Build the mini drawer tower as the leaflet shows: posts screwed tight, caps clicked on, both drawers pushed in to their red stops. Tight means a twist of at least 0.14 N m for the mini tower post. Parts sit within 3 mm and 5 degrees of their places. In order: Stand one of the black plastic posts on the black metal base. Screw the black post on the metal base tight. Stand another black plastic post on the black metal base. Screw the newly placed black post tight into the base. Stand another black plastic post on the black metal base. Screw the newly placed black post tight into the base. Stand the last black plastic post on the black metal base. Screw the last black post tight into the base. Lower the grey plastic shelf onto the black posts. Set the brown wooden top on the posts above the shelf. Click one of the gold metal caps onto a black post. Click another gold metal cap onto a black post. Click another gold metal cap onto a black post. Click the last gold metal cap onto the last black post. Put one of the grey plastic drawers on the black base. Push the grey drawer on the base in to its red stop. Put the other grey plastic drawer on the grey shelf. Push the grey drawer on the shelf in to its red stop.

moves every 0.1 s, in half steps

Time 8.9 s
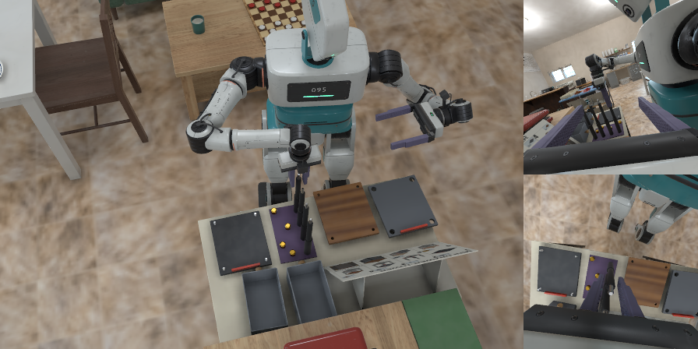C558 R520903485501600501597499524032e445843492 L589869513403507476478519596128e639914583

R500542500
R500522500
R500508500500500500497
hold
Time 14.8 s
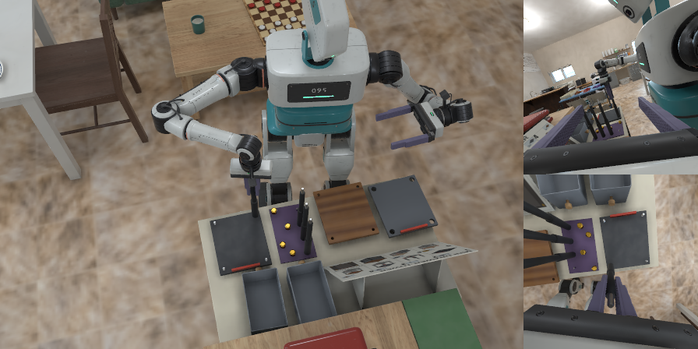C558 R481907479500600499402500518017e415846515 L589869513403507476478519596128e639914582

R497504503501612501500
R497504503501612501500
R497504503500612500500
R499504501500612500500e501492501
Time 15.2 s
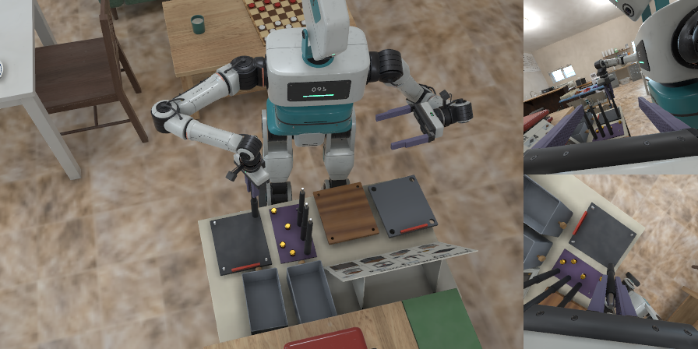C558 R481907479500600500448500585017e415845515 L589869513403507476478519596128e638914583

R499504501501612501500
R499504501500606500500
R499504501500566500500
R499504501500524500500
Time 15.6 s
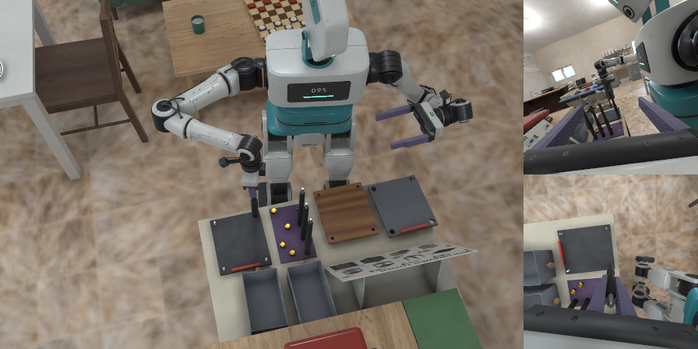C558 R481907479499600500506500600017e415844515 L589869513403507476478519596128e639914582

hold
hold
R500500500
hold
hold
hold
R500500500500500500510
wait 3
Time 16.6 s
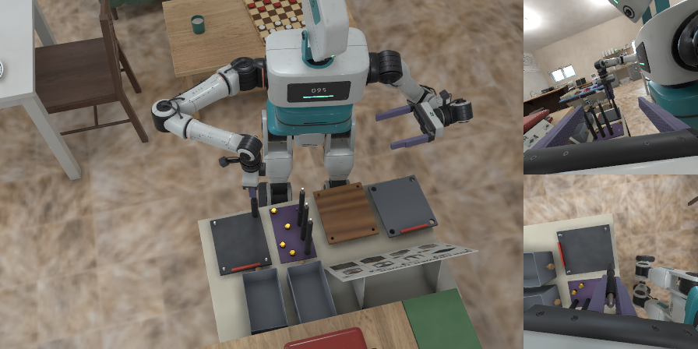C558 R481907479499600500507500600025e415844515 L589869513403507476478519596128e639914582

hold
hold
R500500500500496500500
R500502500500462500500
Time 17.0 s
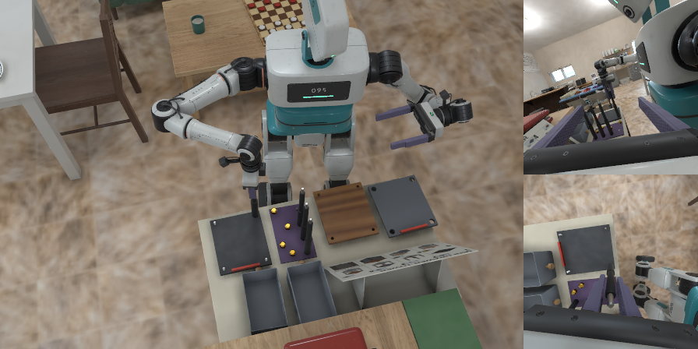C558 R481907479499600500505500600027e415844515 L589869513403507476478519596128e639914582

R500502500500416500500
R500502500500392500500
R500502500500388500500
R500500500500388500500e499502501
